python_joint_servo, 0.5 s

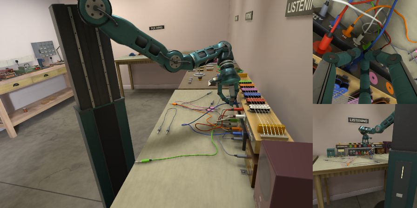R joints -73 46 54 -42 -109 -74, 306 480 157, 9 7 -99, -75 66 -2, 7, tips 0 -18 153, 7 4 149, -7 4 150. Torso joints 811. Base. Camera 763 -252 505, -77 52 -38, 59 80 -10
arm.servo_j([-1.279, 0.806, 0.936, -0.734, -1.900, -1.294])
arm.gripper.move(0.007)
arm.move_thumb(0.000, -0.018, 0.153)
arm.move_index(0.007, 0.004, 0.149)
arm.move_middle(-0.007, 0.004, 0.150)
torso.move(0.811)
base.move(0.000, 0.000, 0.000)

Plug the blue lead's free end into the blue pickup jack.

arm.servo_j([-1.309, 0.738, 1.047, -0.795, -1.901, -1.262])
arm.gripper.move(0.015)
arm.move_thumb(0.000, -0.023, 0.153)
arm.move_index(0.011, 0.007, 0.150)
arm.move_middle(-0.012, 0.007, 0.151)
